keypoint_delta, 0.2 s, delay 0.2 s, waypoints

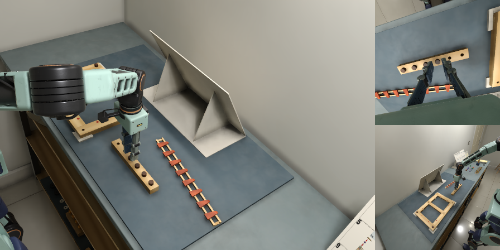R -88 907 836, 0 100 0, -60 0 80, 28. Base. Camera 974, 7 68 73, 99 -10 0

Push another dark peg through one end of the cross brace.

R499516500502499500502499500 B500500500
